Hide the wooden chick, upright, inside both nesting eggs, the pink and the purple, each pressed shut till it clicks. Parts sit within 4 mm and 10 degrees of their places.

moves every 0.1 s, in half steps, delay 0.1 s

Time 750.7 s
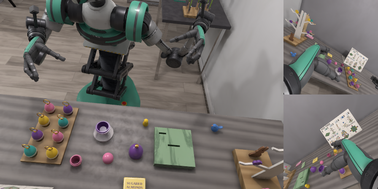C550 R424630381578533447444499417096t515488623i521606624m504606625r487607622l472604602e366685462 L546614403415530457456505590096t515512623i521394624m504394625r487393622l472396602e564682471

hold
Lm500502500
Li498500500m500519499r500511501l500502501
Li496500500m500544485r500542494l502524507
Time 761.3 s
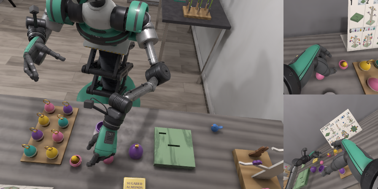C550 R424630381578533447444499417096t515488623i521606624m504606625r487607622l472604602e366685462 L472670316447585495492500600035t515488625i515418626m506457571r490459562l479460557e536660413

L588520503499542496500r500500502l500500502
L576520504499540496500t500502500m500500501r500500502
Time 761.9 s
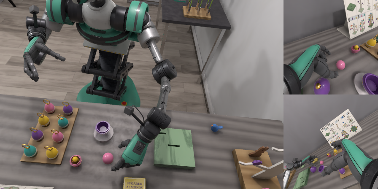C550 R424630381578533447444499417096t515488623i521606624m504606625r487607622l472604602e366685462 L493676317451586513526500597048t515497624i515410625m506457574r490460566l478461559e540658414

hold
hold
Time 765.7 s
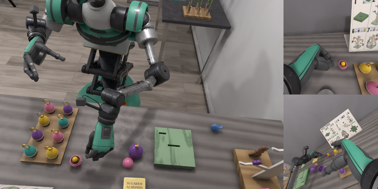C550 R424630381578533447444499417096t515488623i521606624m504606625r487607622l472604602e366685462 L466669317452587487474500596000t515460625i517445626m506456574r490460566l479461559e531660411

L533496500502496496500t500518500i499483500
L544496501502496493500t500519500i499482500
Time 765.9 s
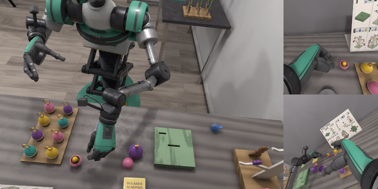C550 R424630381578533447444499417096t515488623i521606624m504606625r487607622l472604602e366685462 L469668317453587487472500596010t515471625i516435626m506456574r490460566l479461559e532660412

L550496502503494490500t500519500i499482500
L553498500504492489500t500518500i500482500
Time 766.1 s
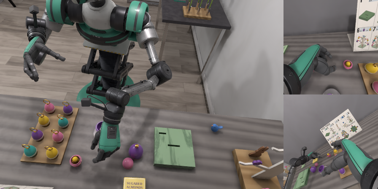C550 R424630381578533447444499417096t515488623i521606624m504606625r487607622l472604602e366685462 L474668317456589487471500596027t515482625i515424626m506456574r490460566l479461559e535659412

L551498501504492489500t500514500i500486500e522484503
L551500501504492489500
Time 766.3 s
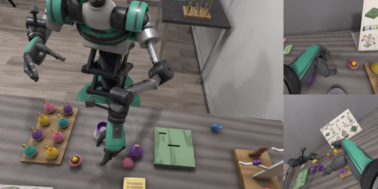C550 R424630381578533447444499417096t515488623i521606624m504606625r487607622l472604602e366685462 L479668317460590487468500595043t515493625i515413626m506456574r490460566l479461559e537658413

L551500501504494489500
L551502501504494489500
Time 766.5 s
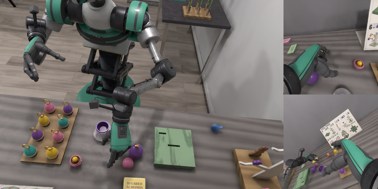C550 R424630381578533447444499417096t515488623i521606624m504606625r487607622l472604602e366685462 L485669317463592487465499594048t515496625i515410626m506456574r490460566l479461559e539657413

L550504499504492489500
L550508499504492489500
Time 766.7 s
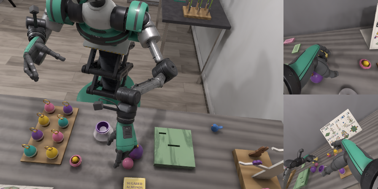C550 R424630381578533447444499417096t515488623i521606624m504606625r487607622l472604602e366685462 L490669317467594487463499593048t515496625i515410626m506456574r490460566l479461559e540656414

L550510499504492489500
L550514499504492489500
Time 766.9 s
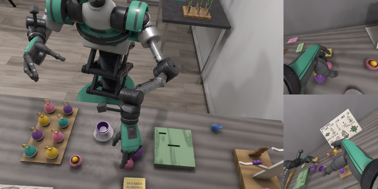C550 R424630381578533447444499417096t515488623i521606624m504606625r487607622l472604602e366685462 L495670317471595488461499592048t515496625i515410626m506456574r490460566l479461559e542656414

L544518499503492490500
L533520497502494493500
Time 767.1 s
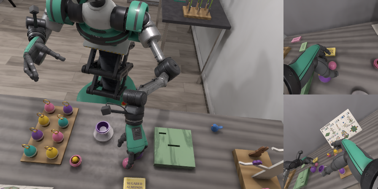C550 R424630381578533447444499417096t515488623i521606624m504606625r487607622l472604602e366685462 L500672317474596488458500591048t515496625i515410626m506456574r490460566l479461559e543656415

L523516497501496494500
L512510499
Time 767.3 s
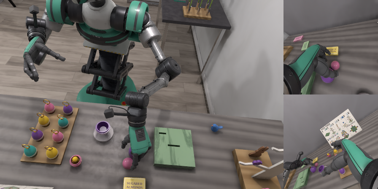C550 R424630381578533447444499417096t515488623i521606624m504606625r487607622l472604602e366685462 L503674317476596488456500590048t515496625i515410626m506456574r490460566l479461559e544656415

hold
hold
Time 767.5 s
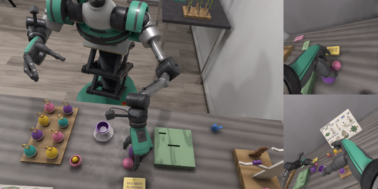C550 R424630381578533447444499417096t515488623i521606624m504606625r487607622l472604602e366685462 L503674317477597488456500590048t515496625i515410626m506456574r490460566l479461559e544656416

L500498500
hold
L500508500t500496500i500504500
L497524500
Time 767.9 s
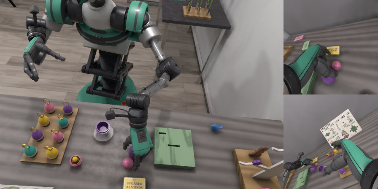C550 R424630381578533447444499417096t515488623i521606624m504606625r487607622l472604602e366685462 L503675316477597488456500590047t515496625i515411626m506456574r490460566l479461559e544656416

L496538498
L496540498t500497500i500504500
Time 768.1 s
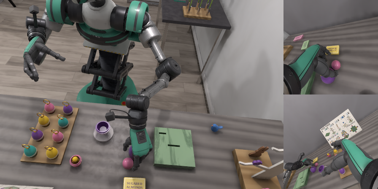C550 R424630381578533447444499417096t515488623i521606624m504606625r487607622l472604602e366685462 L503678316477597488456500590043t515493625i515414626m506456574r490460566l479461559e544658416

L497536500t500497500i500504500
L498532501t500497500i500504500
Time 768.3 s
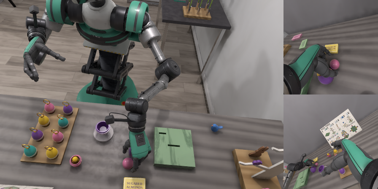C550 R424630381578533447444499417096t515488623i521606624m504606625r487607622l472604602e366685462 L503682316477597488456500590040t515491625i515416626m506456574r490460566l479461559e544659417

L500524500t500497500i500504500
L501518502t500497500i500504500
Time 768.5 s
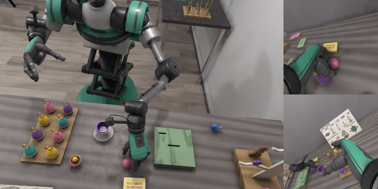C550 R424630381578533447444499417096t515488623i521606624m504606625r487607622l472604602e366685462 L502685316477597488456500590037t515490625i515418626m506456574r490460566l479461559e544660417

L501510502t500497500i500505500
Lt500497500i500505500
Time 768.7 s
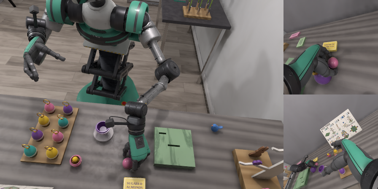C550 R424630381578533447444499417096t515488623i521606624m504606625r487607622l472604602e366685462 L502686316477597488456500590034t515488625i515421626m506456574r490460566l479461559e544661418

Lt500497500i500505500
Lt500496500i500506500
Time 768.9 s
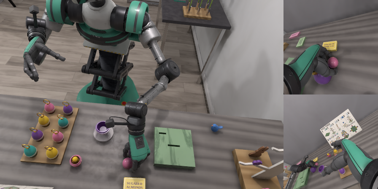C550 R424630381578533447444499417096t515488623i521606624m504606625r487607622l472604602e366685462 L502686316477597488456500590031t515486625i515424626m506456574r490460566l479461559e544661418

Lt500496500i500506500
Lt500496500i500506500
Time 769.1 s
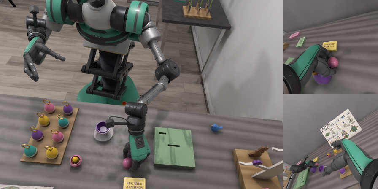C550 R424630381578533447444499417096t515488623i521606624m504606625r487607622l472604602e366685462 L502686316477597488456500590027t515484625i515428626m506456574r490460566l479461559e544661418

Lt500495500i500506500
L500500500t500495500i500506500
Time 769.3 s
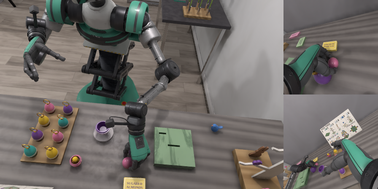C550 R424630381578533447444499417096t515488623i521606624m504606625r487607622l472604602e366685462 L503686316477597488456500590024t515483625i515430626m506456574r490460566l479461559e544661418

Lt500490498i501510497m500500499r500500499
L500498500t502478495i503522493m500500497r500500497l500500498
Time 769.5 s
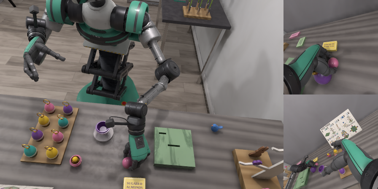C550 R424630381578533447444499417096t515488623i521606624m504606625r487607622l472604602e366685462 L503686316477597488456500590023t515482625i515431626m506456574r490460566l479461559e544661418

L500496500t503467490i505531487
Lt503467490m500500497r500500497l501500497
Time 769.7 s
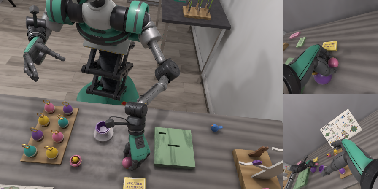C550 R424630381578533447444499417096t515488623i521606624m504606625r487607622l472604602e366685462 L503686316477597488456500590021t515481624i515432625m507456572r490460564l479461558e544661418

L500490500t503466489i506532486m500500497r500500497
L500472500i506532487m500500497r500500497l501499497e502484493
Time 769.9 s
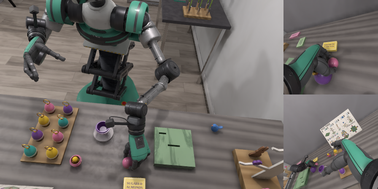C550 R424630381578533447444499417096t515488623i521606624m504606625r487607622l472604602e366685462 L503686316477597488456500590021t515480624i515432625m507456570r490460562l479461556e544660417

L493452500500502500500m500500497r500500497
L476436501500504500500
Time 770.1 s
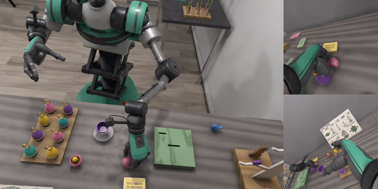C550 R424630381578533447444499417096t515488623i521606624m504606625r487607622l472604602e366685462 L502681316477597488457501590021t515480624i515432625m507456568r491460560l479460555e544658416

L453436501502508499500m500500497r500499497l500500498
L433442501502510499500
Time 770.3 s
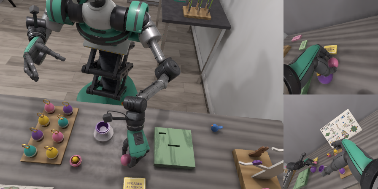C550 R424630381578533447444499417096t515488623i521606624m504606625r487607622l472604602e366685462 L498675316476597489459500591021t515480624i515432625m507456567r491460559l479460554e541656414

L419458499500510500500m500500497l500500498
L410470501500510500500
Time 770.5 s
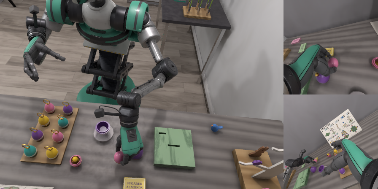C550 R424630381578533447444499417096t515488623i521606624m504606625r487607622l472604602e366685462 L490670316476597490462500593021t515480624i515432625m507456565r491459558l479460552e537654411

L408480502500508500500m500499498r499499499l500499499
L410488504500508500500
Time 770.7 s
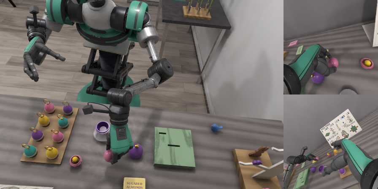C550 R424630381578533447444499417096t515488623i521606624m504606625r487607622l472604602e366685462 L481668316476597491465500594021t515480624i515432625m507456564r490459557l479460552e531653409

L415496505498508501500
L429502506500508503500t502467489r500499499l500499499e464492490
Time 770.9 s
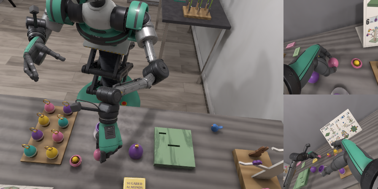C550 R424630381578533447444499417096t515488623i521606624m504606625r487607622l472604602e366685462 L473668317476597491467500595021t515480624i515432625m507455563r490459557l479459552e526653407

L449502506
L475500504500502500500
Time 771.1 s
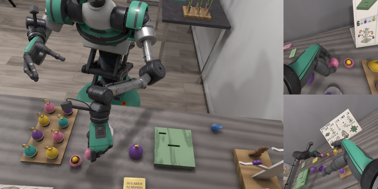C550 R424630381578533447444499417096t515488623i521606624m504606625r487607622l472604602e366685462 L467668317475596492469500595021t515480624i515432625m507455563r490458556l478459551e523652407

L491502502
hold
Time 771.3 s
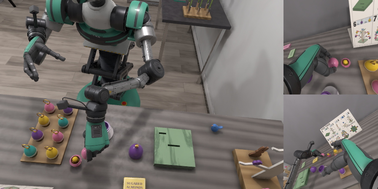C550 R424630381578533447444499417096t515488623i521606624m504606625r487607622l472604602e366685462 L466668317475597492470500595021t514480624i515432625m507455563r490458556l478458551e522652407

L500500500
hold
L486500498
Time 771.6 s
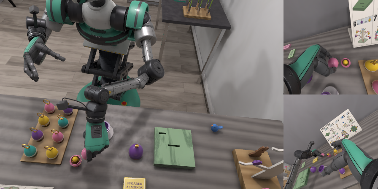C550 R424630381578533447444499417096t515488623i521606624m504606625r487607622l472604602e366685462 L466668317475597492470500595021t514480624i515432625m507455563r490458556l478458551e522652407

L470500493
L453504488
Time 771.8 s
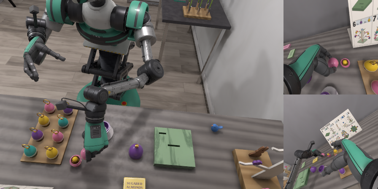C550 R424630381578533447444499417096t515488623i521606624m504606625r487607622l472604602e366685462 L463668317475597492470500595021t514480624i515432625m507455563r490458556l478458551e520651406

L449506489
L455520491
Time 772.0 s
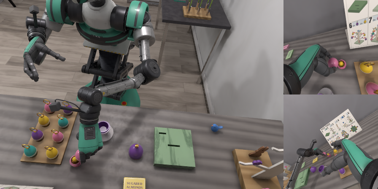C550 R424630381578533447444499417096t515488623i521606624m504606625r487607622l472604602e366685462 L458669315475597492470500595021t514480624i515432625m507455563r490458556l478458551e515650405

L471534495
L485540497
